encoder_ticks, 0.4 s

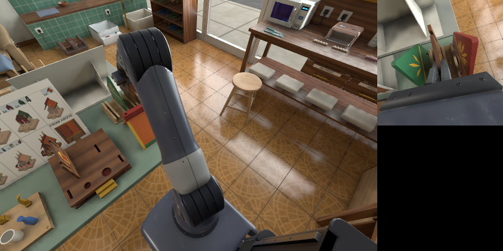R joints 16 46 68 15 34 -25, 706 -147 153, 57 -1 -82, -1 -100 0, 8. Torso joints 466. Base. Camera -5 100 684, 43 -43 -79, -70 -71 0
2226,2568,2816,2223,2430,1759,8,466,0,0,2048

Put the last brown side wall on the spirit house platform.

2226,2562,2810,2218,2440,1765,0,466,0,0,2048
